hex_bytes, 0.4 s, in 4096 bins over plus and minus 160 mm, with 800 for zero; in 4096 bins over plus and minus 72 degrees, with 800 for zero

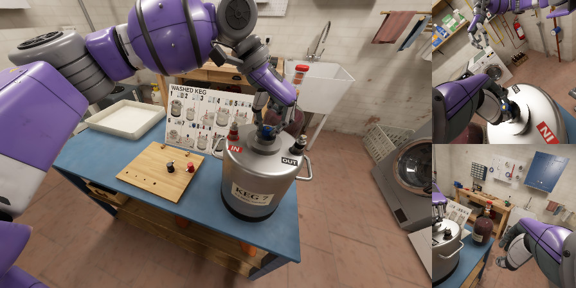R 405 131 138, -25 93 26, 21 -21 95, 20, tips 15 29 125, 24 64 125, 6 64 125, -10 40 66. L 124 208 284, 1 100 1, -92 1 39, 14, tips 16 -33 124, 24 -62 125, 6 -61 125, -10 -43 56. Base. Head 18 43. Camera 523, 0 68 74, 100 0 0

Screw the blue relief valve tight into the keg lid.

800800800800800800CAC80080080080080080080080080080080080080A80080A7FC8025F4C8F7FB8558018017C78047FF7C180580080A80C800800800800800
